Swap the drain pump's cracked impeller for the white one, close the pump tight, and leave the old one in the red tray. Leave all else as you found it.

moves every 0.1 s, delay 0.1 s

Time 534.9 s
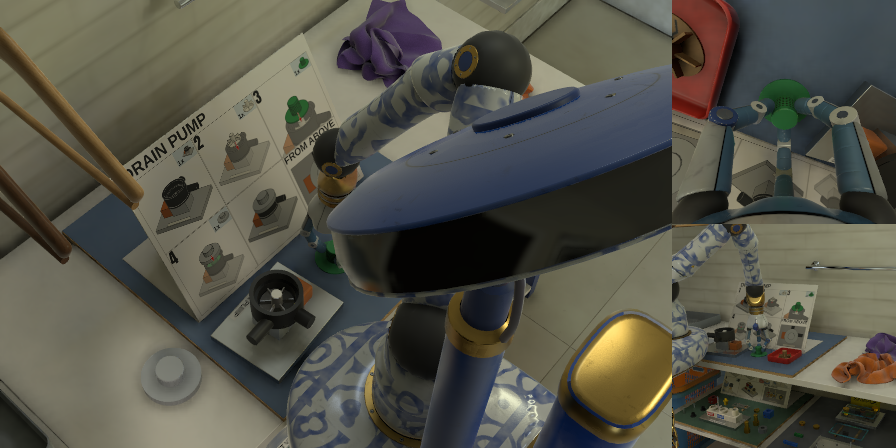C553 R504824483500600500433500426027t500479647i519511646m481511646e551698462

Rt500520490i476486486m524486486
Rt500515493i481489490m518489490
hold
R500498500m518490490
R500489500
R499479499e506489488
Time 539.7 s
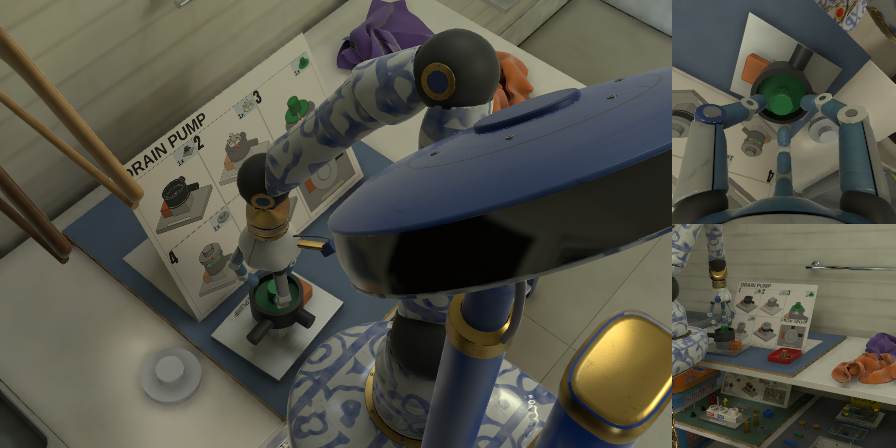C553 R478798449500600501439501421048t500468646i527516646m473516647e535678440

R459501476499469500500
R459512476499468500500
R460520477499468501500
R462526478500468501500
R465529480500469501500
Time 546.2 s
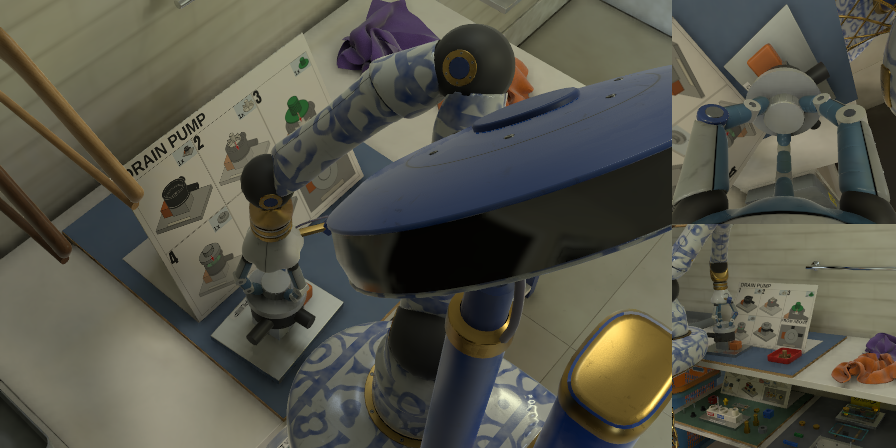C553 R480801450500600500468500405039t500473645i524514646m476514646e541684449

R500499500500554500500
R500499500500554500500
R500499500500554500500
R500499500500554500500
R500499500500553500500e490494486
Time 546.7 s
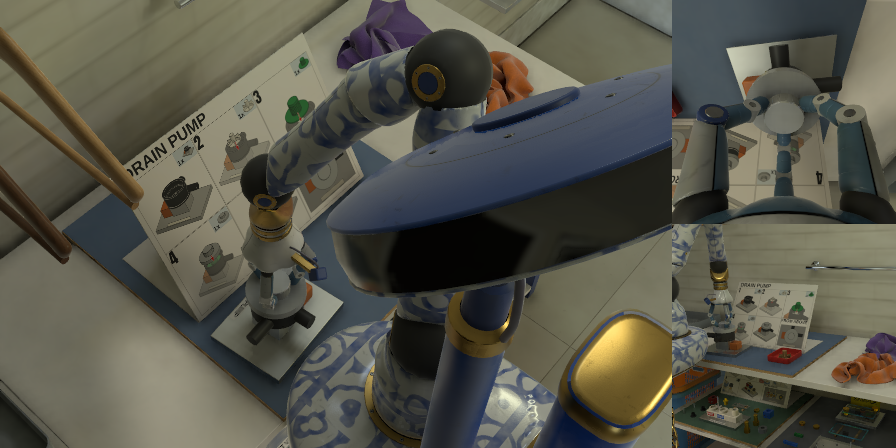C553 R480801450500600500402500480039t500473645i524513646m476514646e532677438

R500499500500553500500
R500499500500554500500
R500499500500554500500
R500499500500554500500
R500499500500554500500
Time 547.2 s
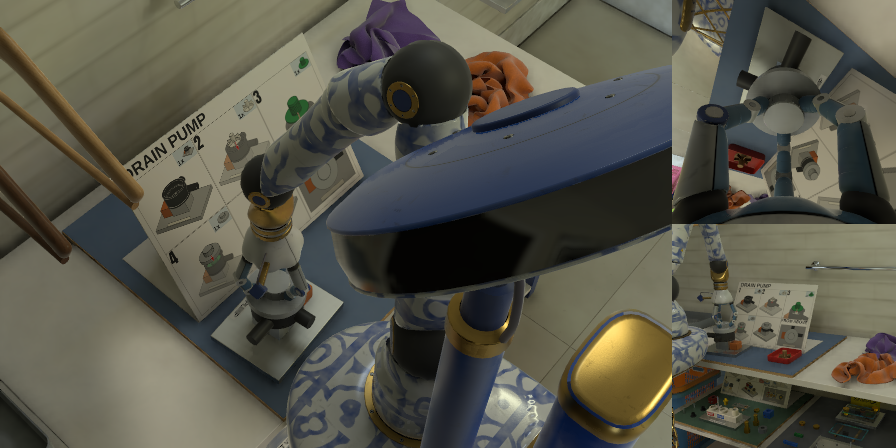C553 R480801450500600499433501574039t500473645i524514646m476514646e525674431

R500499500501554500500e495497491
R500499500501554500500
R500499500500554500500
R500499500500554500500
R500498500501553500500
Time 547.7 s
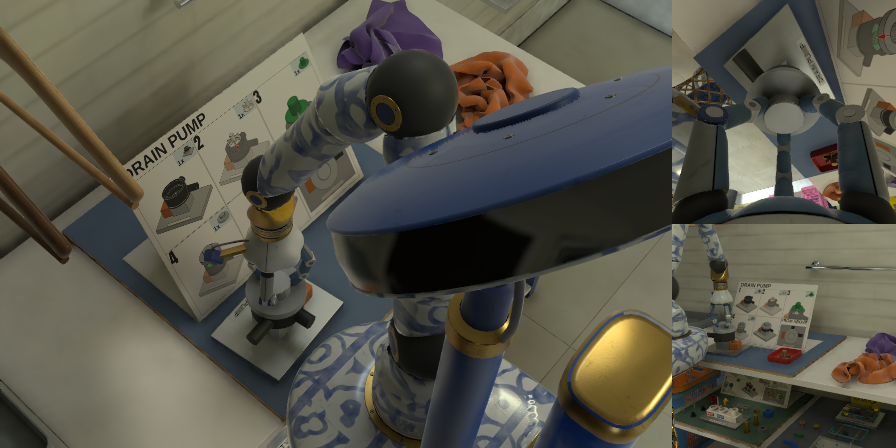C553 R480801450500600499531501595039t500473645i524514646m476514646e521673426

R500498500501553500500
R500499500500554500500
R500499500500555500500t500516494i479489490m519486490
R500498500501555500500t500505498i492496497m507495497
R500498500501550500500t500499500i501500500m500501500e499499496
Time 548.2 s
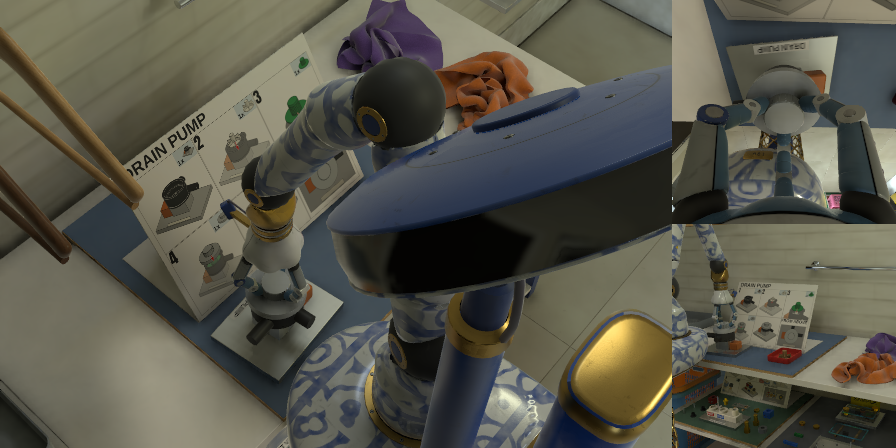C553 R480801450500600500598500522039t500473645i524514646m476514646e518672422

R500499500500531500500t500499500i501501500m499501500
Rt500499500i501501500m499500500
Rt500498500i501501500m498500500
Rt500494500i505503500m495502500
Rt500492500i506504500m493503500
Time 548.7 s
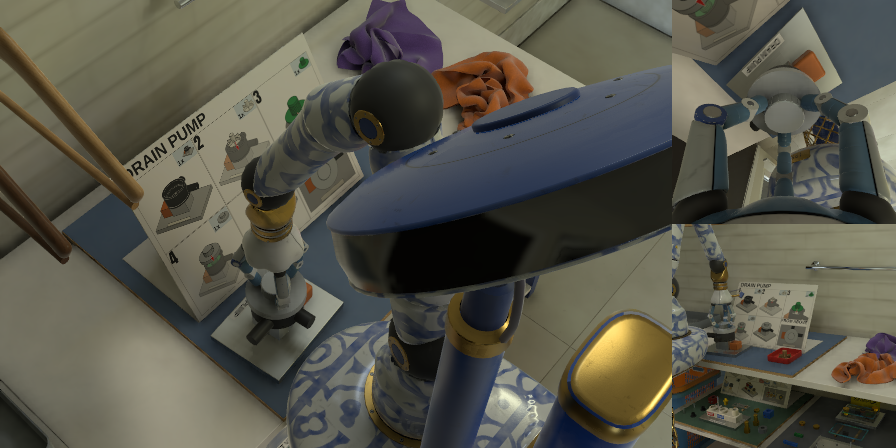C553 R480801450500600500596500473044t500470646i527515646m474515646e517672421

hold
hold
R500499500500477500500t500496500i504502500m496503500
R500498500500454500500t500495500i505503500m495503500
R501498500500447500500t500495500
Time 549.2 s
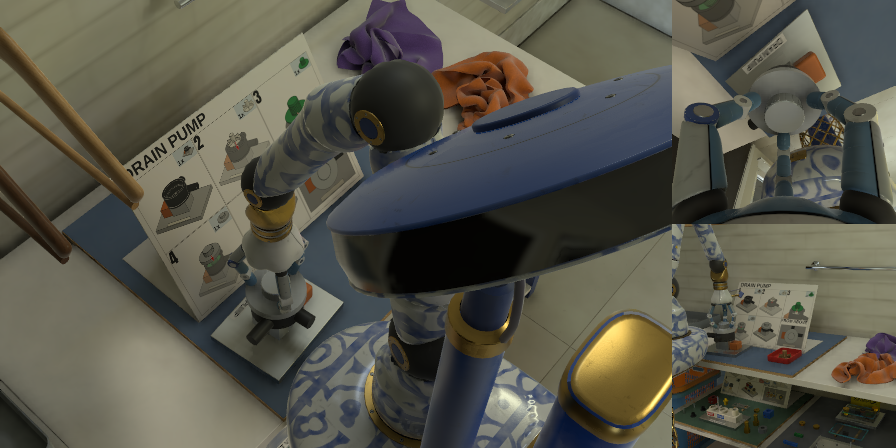C553 R480801450500600500599500488060t500462646i533519646m467519646e518672421

R501498500500446500500t500497501
R500499500500446500500
R500500501500446500500
R500500501500446500500
R500500500499446500500e507502509
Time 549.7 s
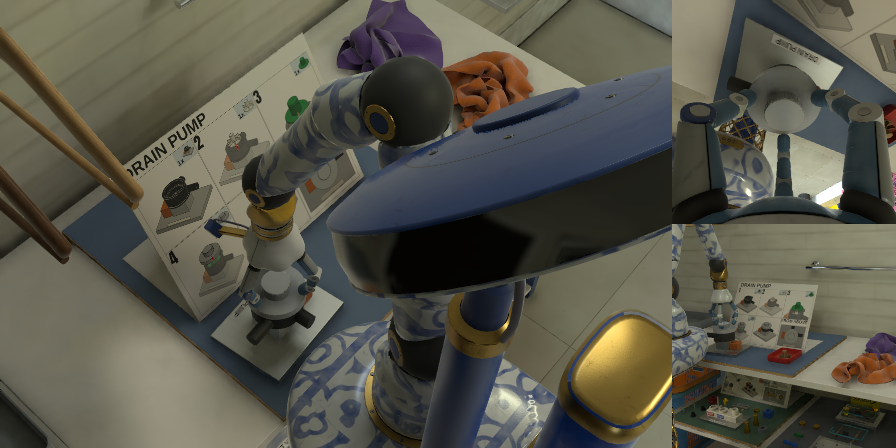C553 R480800450500600500561500579069t500457647i537521646m463521646e520672423

R500500500499446500500
R500500500500446500500
R500500500500446500500e508502510
R500500500500446499500
R500500500500446500500
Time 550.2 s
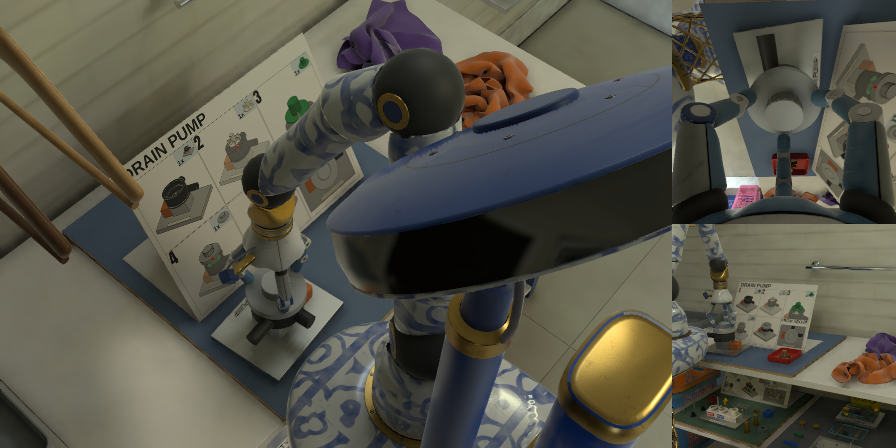C553 R480800450500600500462500593069t500457647i537521646m463521646e524673428

R500500500500446500500
R500500500500447500500e511505514
R500500500500446500500
R500500500500446500500
R500500499500447499500
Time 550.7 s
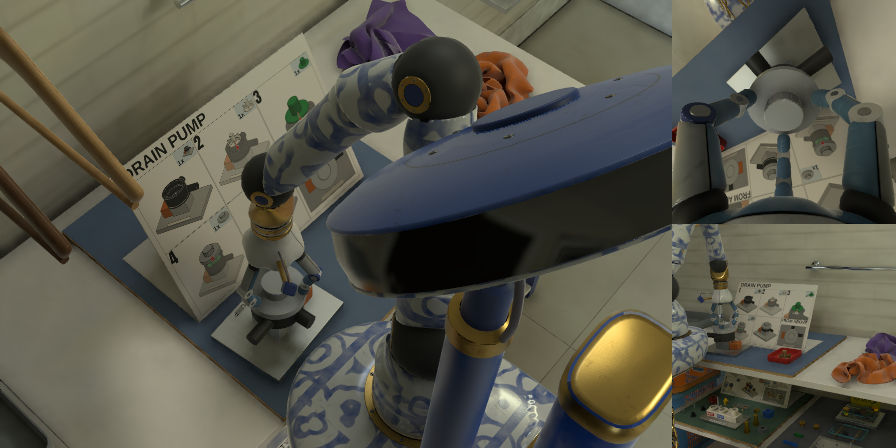C553 R480800450500600500401500514069t500457647i537521646m463521646e530675434

R500500500500446499500e514510519
R500500500500446500500
R500500500500447500500
R500500500500447500500
R500500500500446500500e517517524
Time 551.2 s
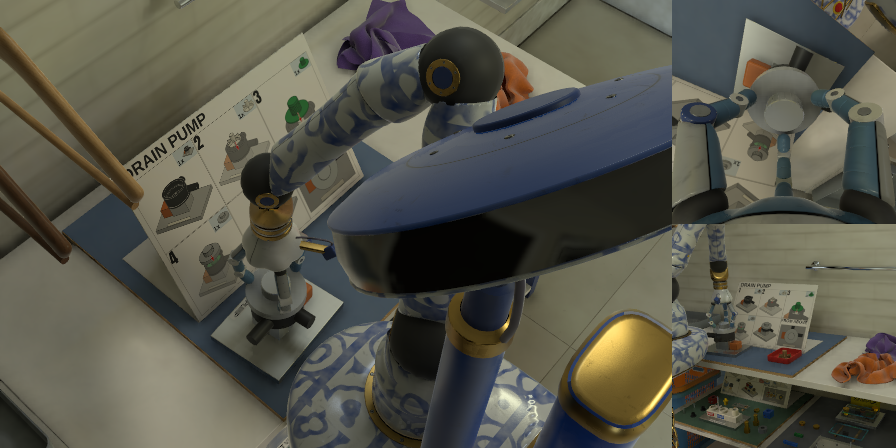C553 R480800450500600500438500422069t500457647i537521646m463521646e537680444

R500500500500446500500
R500500500500446500500
R500500500500447500500t500503500i498499501m502499501
R501500500500447500500t500505500i496498501m504498501
R500500500500446500500t500501500i499499500m501500500e512523519
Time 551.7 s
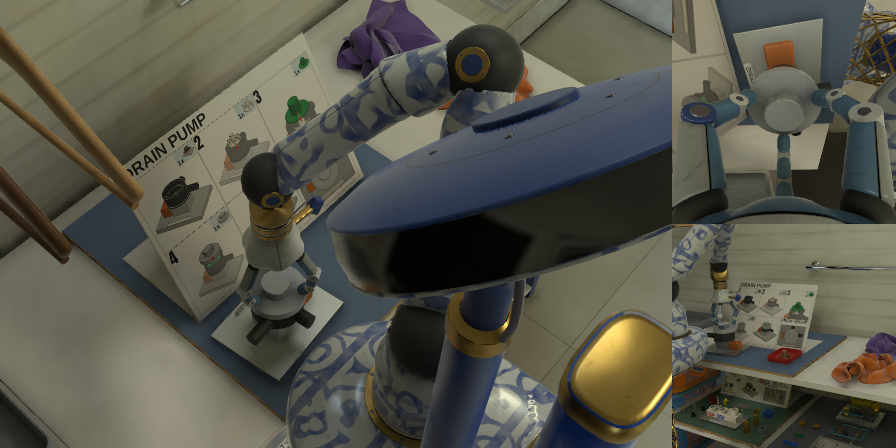C553 R480800450500600500536500407069t500457647i537521646m463521646e547691456

R500501500501446500500t500507499i491495498m509495498
R500502500501446500500t500503500i498498500m502499500
R500502499500446500500t500508500i493496500m507496500e507524517
R500501500500450500500t500511500i492495501m508495501
R500501500500470500500t500512500i490494500m510494500
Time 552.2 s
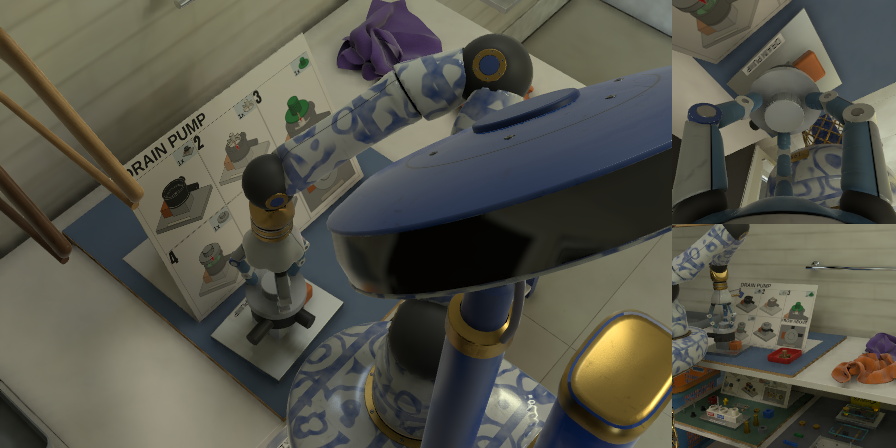C553 R480801450499600500599501485055t500464647i531517646m469518646e553703465

R500500500500490500500t500504499i494497499m505497499
R500500500t500511495i485492493m514492493
Rt500519491i476485486m525486486
Rt500523490i473484484m528484484
Rt500522490
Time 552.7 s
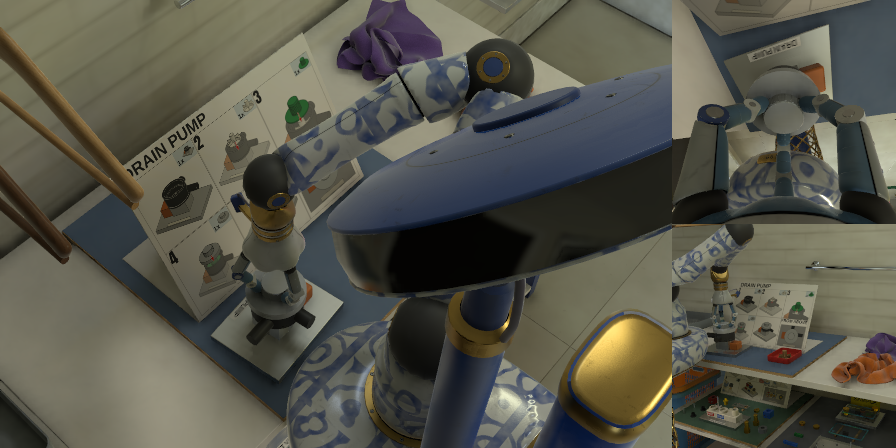C553 R480801450499600500599501512038t500473646i523513646m476513646e554706467

R500499499m527485485
hold
R500498499
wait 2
R500499499500523500500
R500499499500546500500
R500499499500553500500e492480487
R500499499500554500500
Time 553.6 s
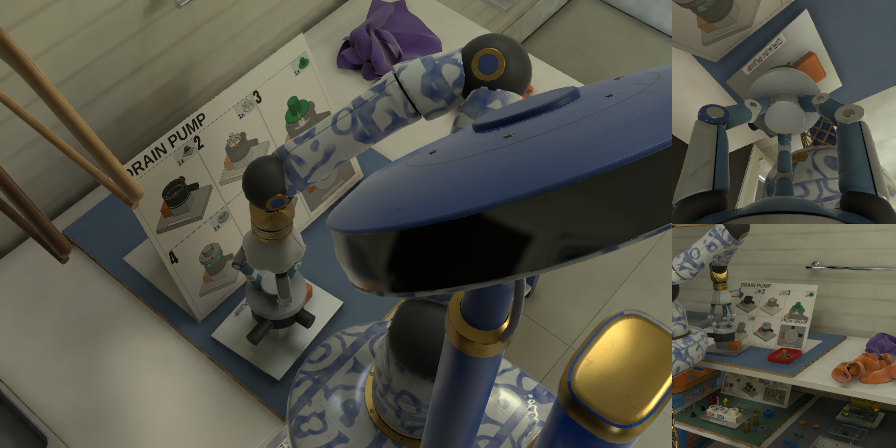C553 R480801450499600501595501468038t500473646i524513646m477514646e552702465

R500499500500555500500
R500498499500554500500
R500498499500554500500m525483485
R500499500500554500500
R500499500500554500500e488483481
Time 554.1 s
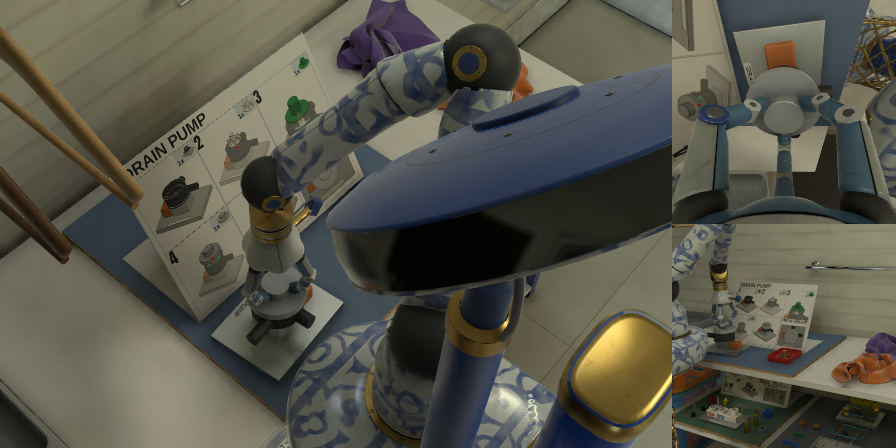C553 R480802450500600501520501402038t500473646i524513646m477514646e545690455

R500498499500554500500
R500498499500554500500
R500499500500554500500
R501498500500554501500
R501498500500554500500e488488482
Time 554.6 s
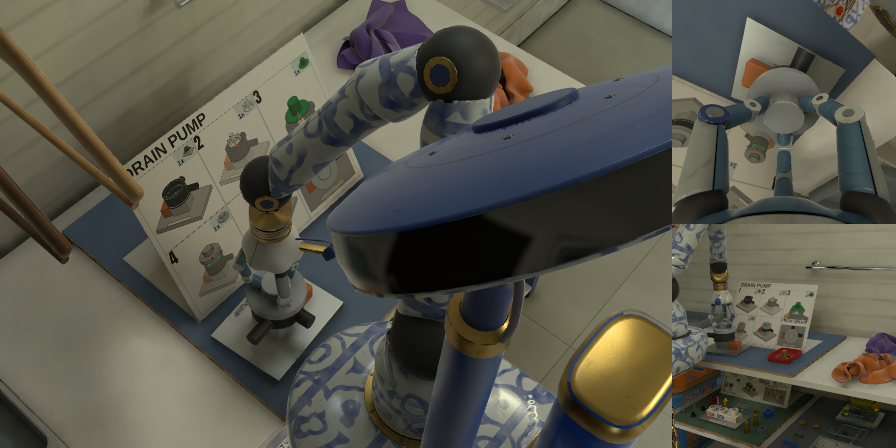C553 R480802450501600500425501434038t500473646i524513646m477513646e536681444

R500499499500554500500
R500499500500554500500
R500498500500554500500
R500498500500554500500
R501498500500554500500
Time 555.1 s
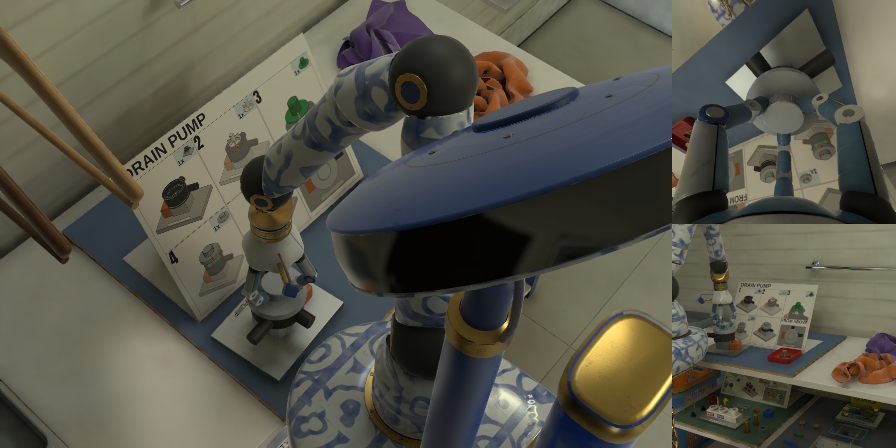C553 R480802450501600499405501532038t500473646i524513646m477514646e528675435

R501498500500554500500e493496488
R500498500501554500500
R500498500501553500500
R500498499500553500500
R501498500500554500500
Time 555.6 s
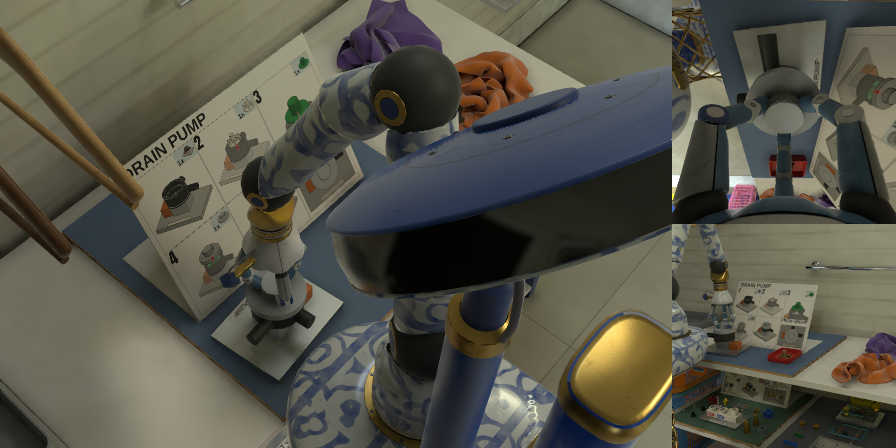C553 R480802450500600499479501598038t500473646i524513646m477514646e523673428

R501498500501554500500
R500498499501554500500e497498493
R500498500500554500500
R500498500500554500500m525482485
R500498499501554500500
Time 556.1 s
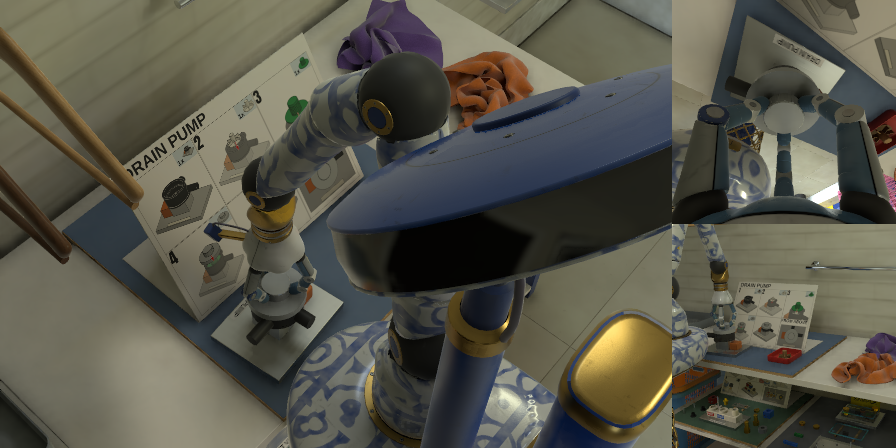C553 R480802450500600500574501567038t500473646i524513646m477514646e520673425

R500498499501554500500t500517493i479488489m519486489
R500498500500554500500t500506498i492496497m507495497
R500498500500550500500t500499500i501500500m500501500
R500498499500531500500t500499500i501501500m499501500
Rt500498500i501501500m499501500
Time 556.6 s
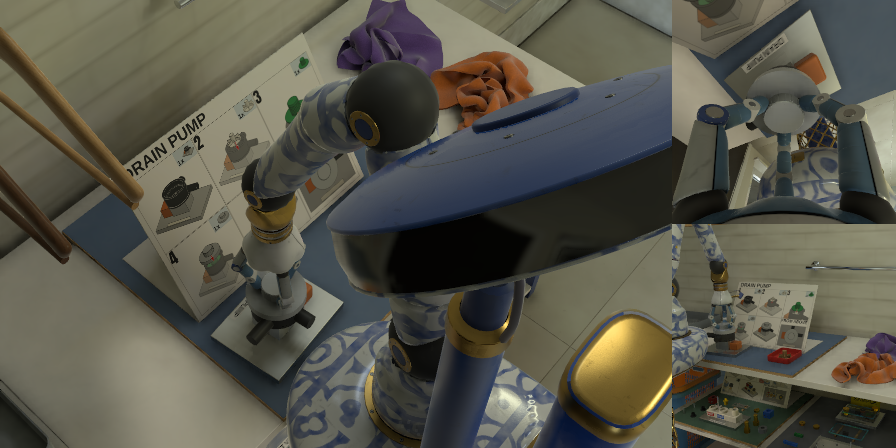C553 R480802450500600500597500477041t500471646i526514646m475515646e516672421

Rt500498500i501501500m498500500
Rt500494500i504503500m495502500
Rt500492500i507505500m493503500
Rt500494500i506504500m494503500
R500500500500499500500t500499500i501502500m498501500
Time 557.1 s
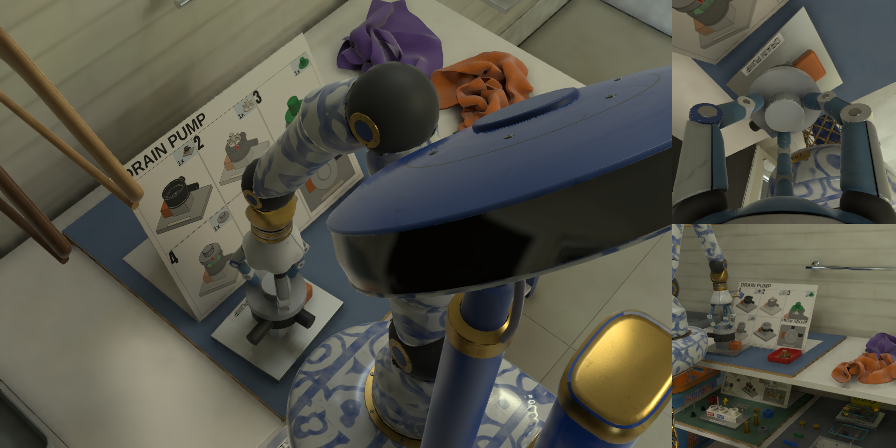C553 R480802450500600500597500474054t500464646i531517647m470517646e516672421

R500499500500483500500t500496500i504503500m495503500
R501499500500462500500t500494500i505503500m494503500
R501498501500451500500
R500498501500449500500e507500506
R500499500500449500500
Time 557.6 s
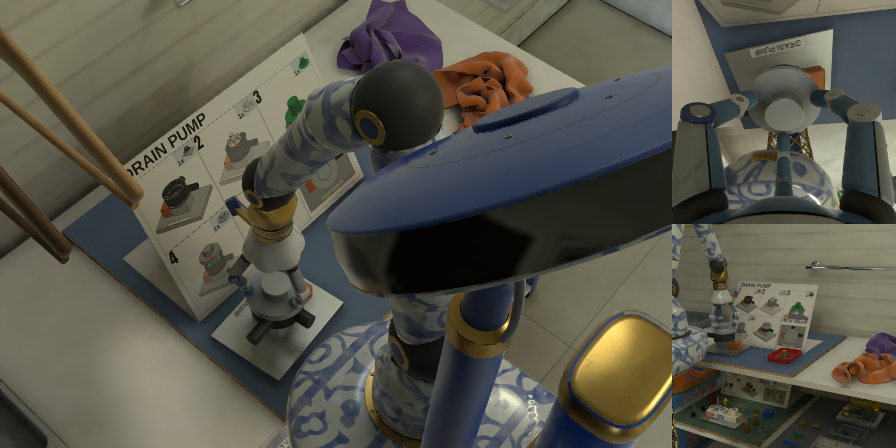C553 R480801450500600500595500531068t500458646i537521647m463521646e518672421

R500500500500449500500
R500500500500449500500
R500500500500449500500
R500500500499449500500
R500500500499449500500e508502510
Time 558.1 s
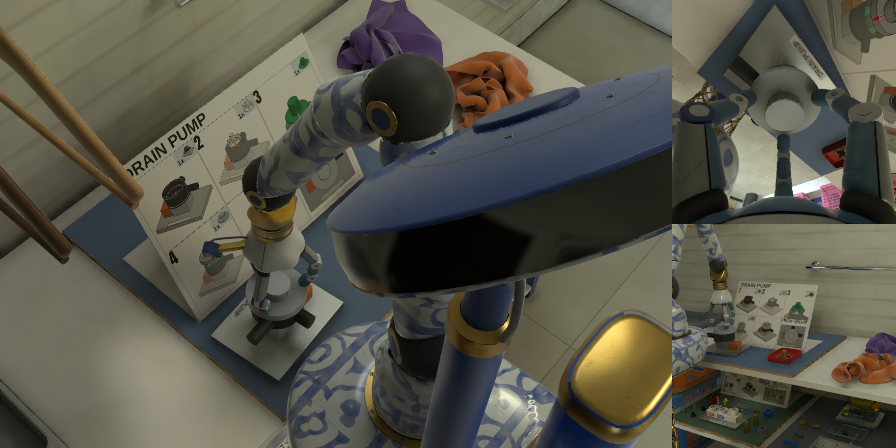C553 R480801450500600500526500597069t500457646i537521647m463521646e520672424

R500500500500449500500
R501500500500449500500
R500500500500449500500
R500499501500449500500e509503511
R500499500500449499500
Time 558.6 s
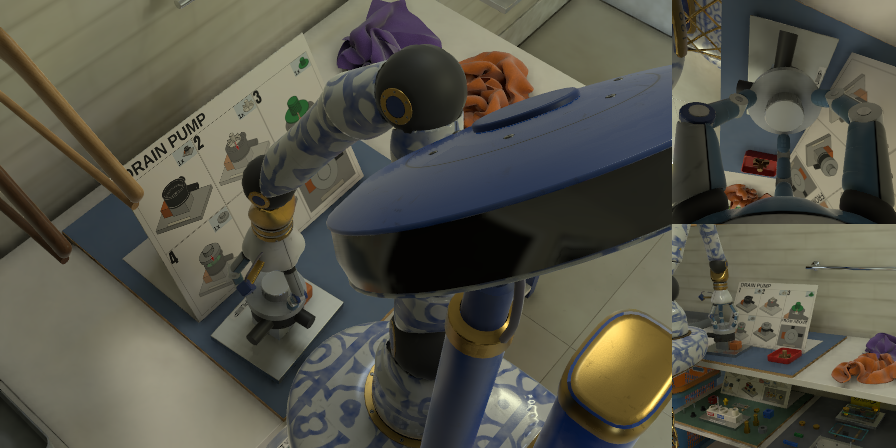C553 R480801450500600500434500575069t500457646i537521647m463521646e524673429

R500500500500450500500
R500500500500449500500e511505513
R500500500500449500500
R500500500500449500500
R500500499500449499500
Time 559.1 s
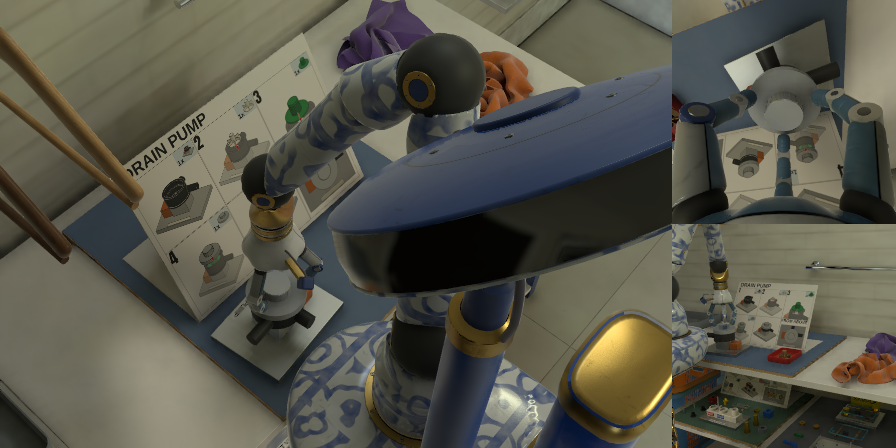C553 R480801450500600500401500486069t500457646i537521647m463521646e530676436

R500500500500450499500e514510519
R500500500500450500500
R500500500500449500500
R500500499500449500500
R500500500500449500500e516517522
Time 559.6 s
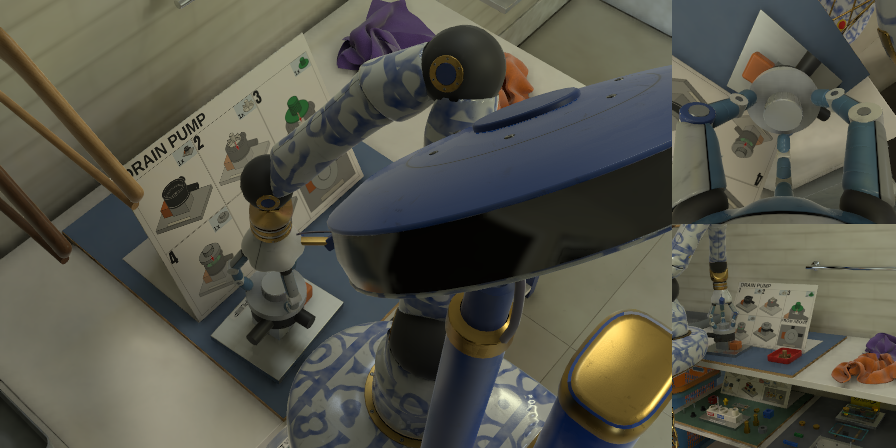C553 R480801450501600500457501410069t500457646i537521647m463521646e538681445

R501500500500450500500t500501500i498499500m501500500
R500501500500450500500t500504500i496498500m504498500
R500501500500449500500
R500500500500449500500t500501500i498499500m502499500
R500501500500449500500t500507499i490494498m510495498
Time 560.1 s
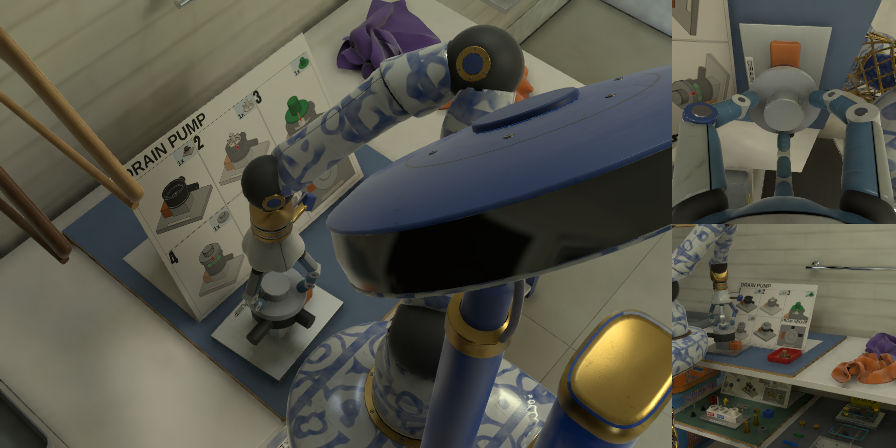C553 R480801450500600500551500414063t500460646i534520647m466520646e546691456

R500502500500449500500t500503500i497498500m503499500e509523518
R500502500500451500500t500508500i493496500m507496500
R500501500500467500500t500510501i492496501m508495501
R500500500501487500500t500511501i491495501m509495501
Rt500503499i495497498m504497499
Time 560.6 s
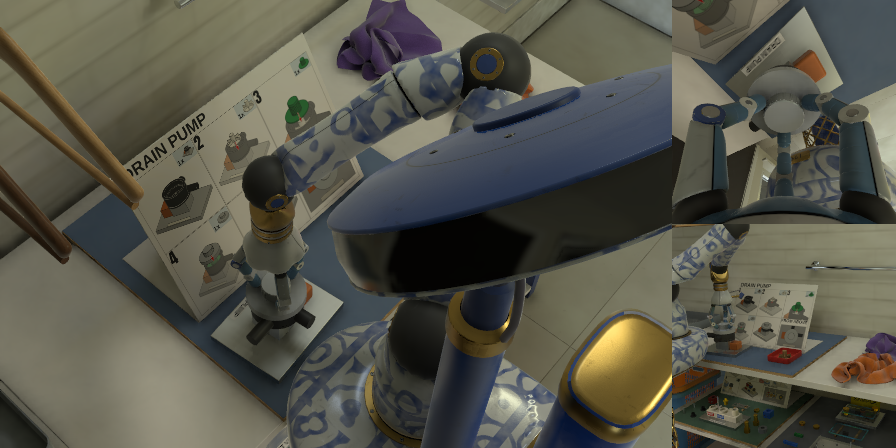C553 R480802450500600500597500476043t500470646i526515647m474515646e551701464

Rt500510495i485491492m514492493
Rt500518491i475485485m524486486
Rt500522490i472484483m527485484
R500499500500509500500i473484484
R500499500500529500500
